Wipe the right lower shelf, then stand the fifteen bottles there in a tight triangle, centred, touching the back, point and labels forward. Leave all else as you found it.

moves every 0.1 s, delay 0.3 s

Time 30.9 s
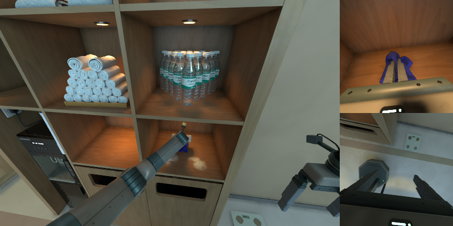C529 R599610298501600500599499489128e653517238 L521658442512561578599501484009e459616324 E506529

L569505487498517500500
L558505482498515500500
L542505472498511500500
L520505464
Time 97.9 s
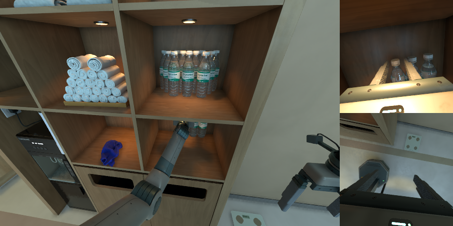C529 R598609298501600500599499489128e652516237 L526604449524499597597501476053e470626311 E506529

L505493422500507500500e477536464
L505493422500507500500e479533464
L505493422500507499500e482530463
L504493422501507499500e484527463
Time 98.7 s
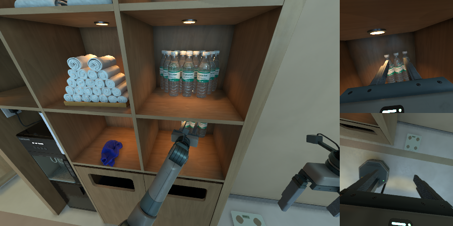C529 R599609298501600500599499489128e652516238 L528601405535501594594500465053e457647291 E506529

L505490423500507500500e494517464
L506484425500508500500e498513469
L509476428500508499500e503508478
L512463437500509499500e512499495
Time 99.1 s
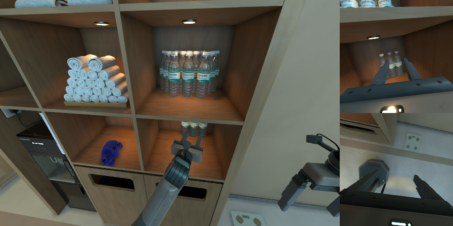C529 R599610298501600500599499489128e652516238 L529599380542501591591500458053e453654279 E506529

L516450447501510499500e517489519
L518439462501510500500e520476548
L519432475501510500500e528465563
L518428486500509500500e537456566
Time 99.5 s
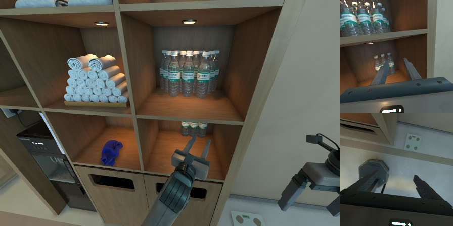C529 R599609298501600500599499489128e652516238 L532591359550501587587500450053e454658271 E506529

L517425492500508500500e538447568
L513423496500507500500e526434578
L509423499e516425581
L501423503e511420577
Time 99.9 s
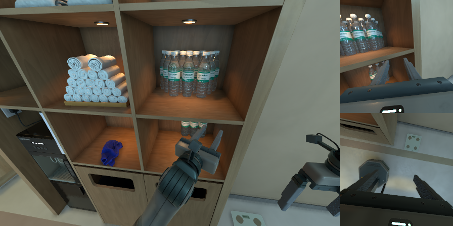C529 R599609298501600500599499489128e652516238 L539570351558500581581500442053e462649287 E506529

L494424507500499500500e508417568
L489427516500497500500e501418560
L487432527500495500500e490421553
L486440540500494500500e485435541
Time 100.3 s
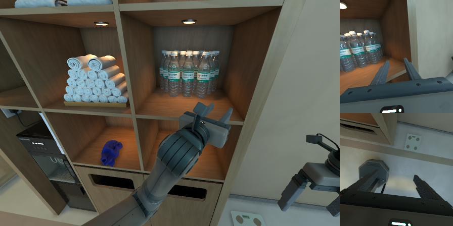C529 R599610298501600500599499489128e652516238 L541546351562500578578500438053e470627311 E506529

L486448552500494500500e483449530
L487459561500494500500
L489467567501494500500
L491475570501494499500
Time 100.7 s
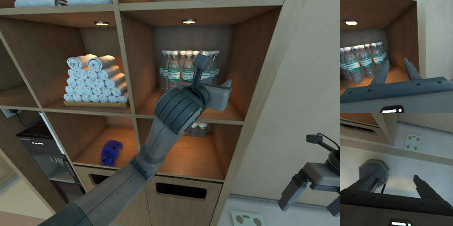C529 R599609298501600500599499489128e652516238 L538524363558501582582500442053e468598331 E506529

L492480572501495499500
L492485570501495499500
L492488566501496500500
L493491554501496500500
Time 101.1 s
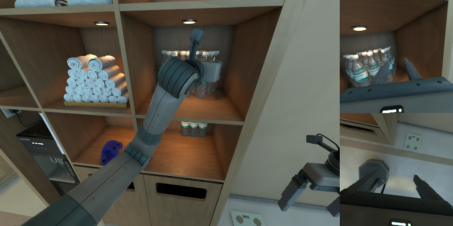C529 R599610298501600500599499489128e652516238 L536515382553501585585500447053e464591335 E506529

L495493540
L497496526
L497497516
L498497508500499499500
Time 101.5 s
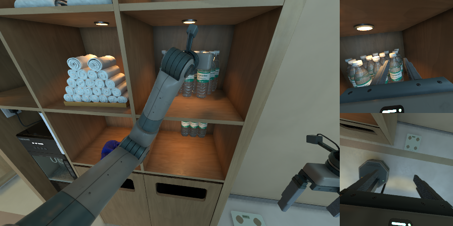C529 R599610298501600500599499489128e652516237 L534511402549501587587500451053e461586337 E506529

hold
hold
hold
L501499504
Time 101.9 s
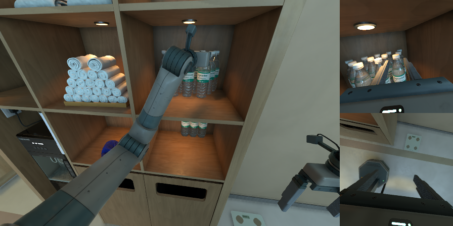C529 R599610298501600500599499489128e652517237 L534511408548500588588500452053e461584338 E506529

L504498510
L510497520
L515496528
L517497532
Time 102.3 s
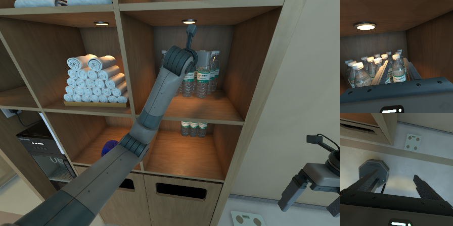C529 R599610298501600500599499489128e652516237 L534511409548500588588500452053e461584338 E506529

L516498530
L512498524
L508498517
L505498511
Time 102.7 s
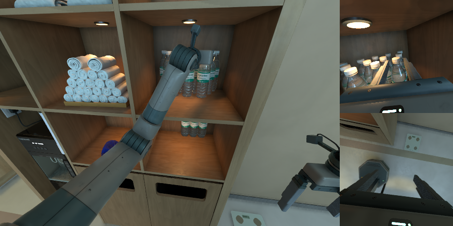C529 R599610298501600500599499489128e652516237 L539510418548501588588500452053e464580338 E506529

L503498506
hold
L500499501
hold
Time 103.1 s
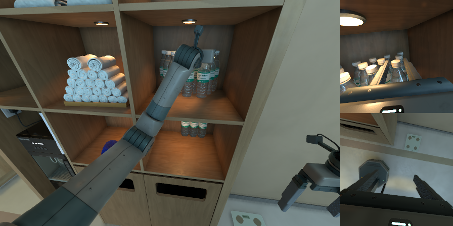C529 R599610298501600500599499489128e652516237 L543510424548500588588500452053e466577338 E506529

L499499499500500500473
hold
hold
hold
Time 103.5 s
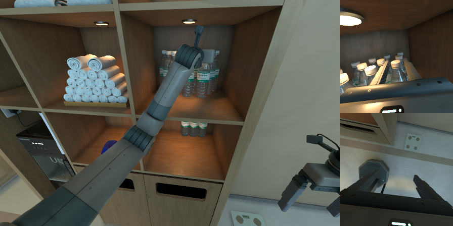C529 R599610298501600500599499489128e652516237 L543510425548500588588500452048e466576338 E506529

L498498498
L498493497500500500492
L497487494
L494483484501502500500e494493503
L490482472501504500500
L485486458501507500500
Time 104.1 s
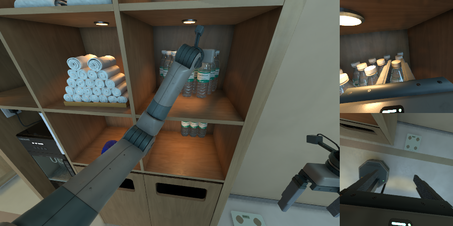C529 R599610298501600500599499489128e652516237 L543510425548501588588500452032e466576338 E506529

L481489449501509500500
L480493446501510499500
L482495449501510499500
L485496458501508500500
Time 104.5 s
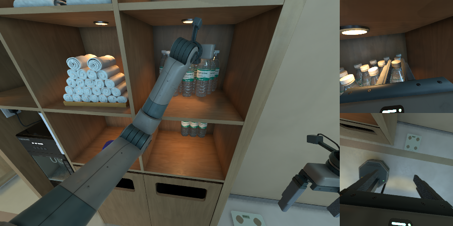C529 R598609297501600500599499489128e652516237 L540505416552501586586500448032e464575338 E506529

L489496469500506500500
L493497481
hold
hold
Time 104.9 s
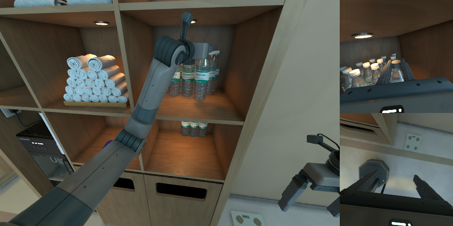C529 R599609298501600500599499489128e652516237 L535504401560500580580500440032e458579339 E506529

hold
hold
L495497489501502499500
L492496479501504499500
L486495463501507499500
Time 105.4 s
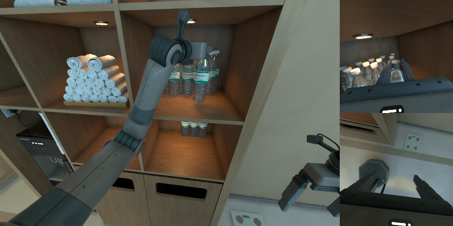C529 R599609298501600500599499489128e652516237 L534504398561501579579500439032e457580339 E506529

L481494449501510500500
L477493437500512500500
L475494430500513500500
L474494427500514500500
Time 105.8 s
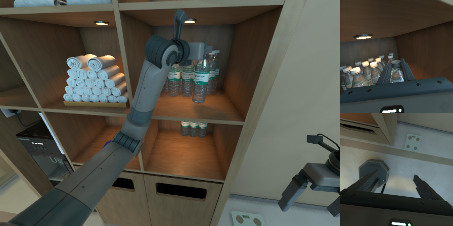C529 R599609298501600500599499489128e652516237 L532504393564500577577500436032e455581339 E506529

L474497427500515500500
L475507430501515500500
L476520437501514500500
L480539452501512500500
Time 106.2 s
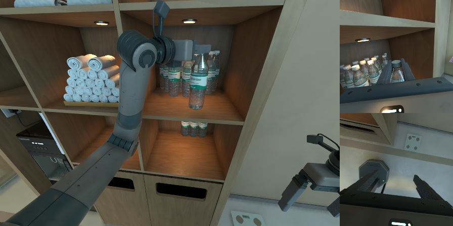C529 R599609298501600500599499489128e653517237 L525503373574500568568499426032e450581340 E506529

L485555468500509500500
L491566484500507499500e484576471
L494571495500505499500e484583463
L496573500e484584456
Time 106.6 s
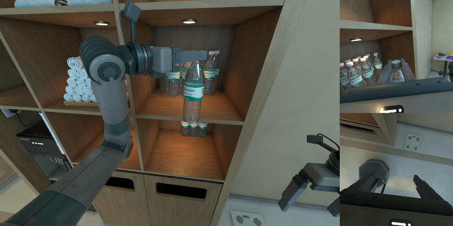C529 R599609298501600500599499489128e653517237 L518508353583500556556500417032e444586340 E506529

L496574502500502500500e481580450
L496574502e480576444
L495574501500500500500e480572439
L495574501500498500500e481567434
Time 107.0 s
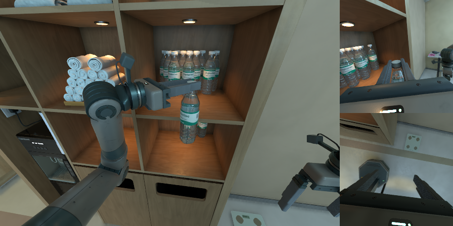C529 R599609298501600500599499489128e653517237 L516530350586500550550500414032e439611330 E506529

L494574500500497500500e481562429
L494573500500495500500
L493572502500493500500
L493570512500490500500
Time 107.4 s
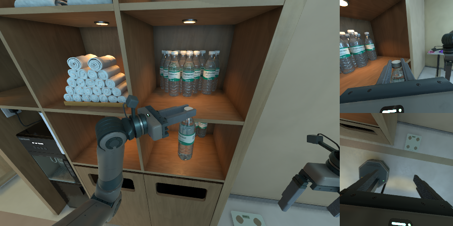C529 R599609298501600500599499489128e653517237 L515554351587500550550500413032e432634312 E506529

L492566525500487500500
L492555542501483500500e515524450
L493544556501481500500e529515468
L493529567501480500500e541506488
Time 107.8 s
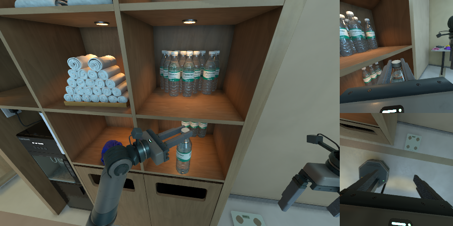C529 R599609298501600500599499489128e653517237 L513578353583500556556500417032e427652288 E506529

L494518573501479499500
L494510576501479499500
L494505577501480499500
L494502577501480499500
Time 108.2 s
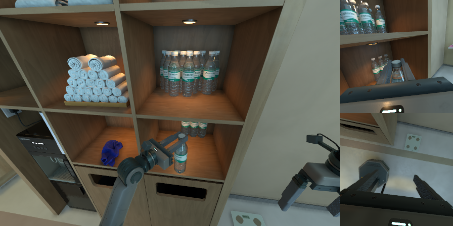C529 R599609298501600500599499489128e653517238 L511594369571500570570500429032e433658275 E506529

L494500577501480499500
L494500577500480499500e552476528
L494501576500480499500e541473534
L494500576500480499500e537469538
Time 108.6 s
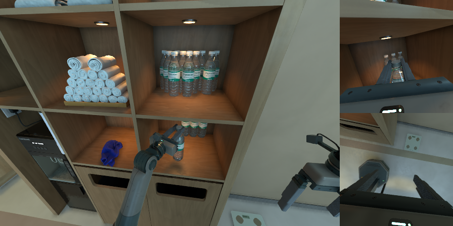C529 R599610298501600500599499489128e652516237 L510598394554499584584501446032e447655279 E506529

L495500575501480499500e533465541
L496499574501482499500e530461543
L499500571501484499500e525457546
L504500567501488499500e516455548
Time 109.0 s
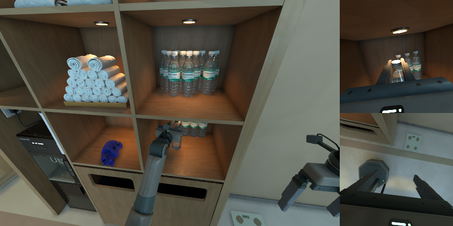C529 R599610298501600500599499489128e652516237 L508600418535499594594500465032e461648288 E506529

L507500561501492499500e510454547
L508499551e508457541
L507498541e506461535
L506497530e505468527
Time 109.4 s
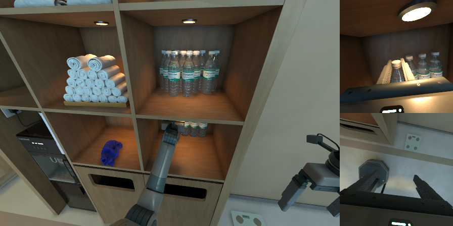C529 R599609298501600500599499489128e652516237 L508602442517498599599500483032e469636301 E506529

L504497521e504474520
L502498511e503484512
L500500503
L500499499
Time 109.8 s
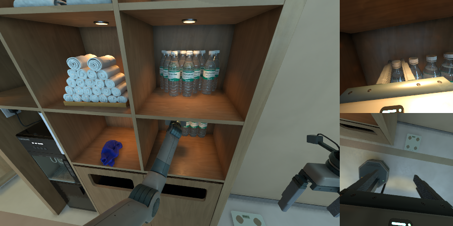C529 R599609297501600500599499489128e652516237 L511604457513497599599500487032e471623313 E506529

hold
hold
hold
L499498499500500500500
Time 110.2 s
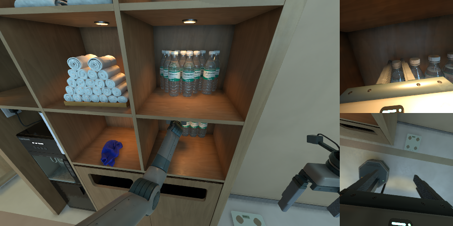C529 R599609298501600500599499489128e653517237 L512605460513497599599500487032e471621315 E506529

hold
hold
hold
L499499499500500499514
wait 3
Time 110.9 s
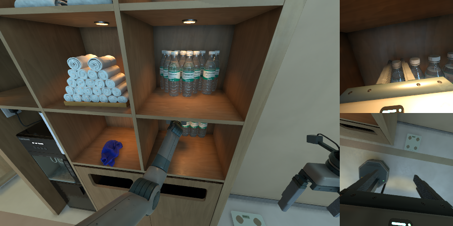C529 R599609298501600500599499489128e653516237 L512604460513497599599501487032e471621315 E506529

L497498498
L497498491
L496498482499500499507
L496498466498501500500
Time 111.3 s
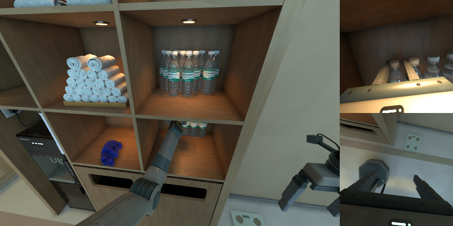C529 R599609298501600500599499489128e652516237 L512605460513497599599500487046e471621315 E506529

L496496450498501500500
L500496436498503500500
L505494427499505500500
L509493424499507500500e476539463
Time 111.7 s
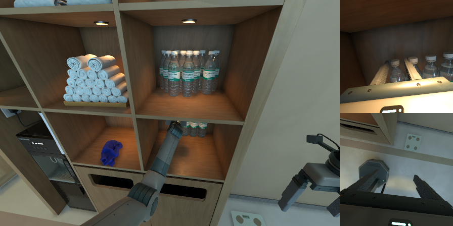C529 R598609298501600500599499489128e652516237 L511604454513499599599500487053e469625312 E506529

L511493423500508500500
L512493423500509500500
L512493422500509500500
L512492422501508500500
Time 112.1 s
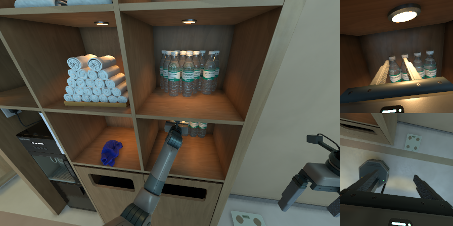C529 R599609298501600500599499489128e652516237 L513603429519501598598500481053e460642298 E506529

L512492422501508500500
L512492422501508500500e489521462
L511493423500508500500e488519463
L511492423500508500500e490517463
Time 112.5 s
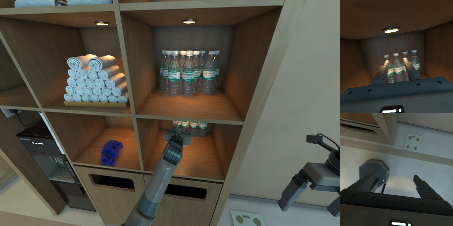C529 R599609298501600500599499489128e652516237 L517601407527501596596500473053e456649289 E506529

L511491423500508499500e493515463
L514486424501509499500
L517479427501510500500
L521468435500511500500
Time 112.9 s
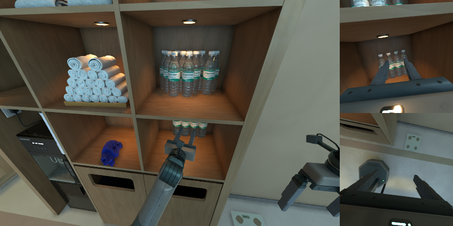C529 R599610298501600500599499489128e652516238 L520599383536501593593500464053e453656277 E506529

L524456443500511500500e517492515
L527445457500512500500e520481543
L529437470500512500500e528470559
L528431482500511500500e536460566
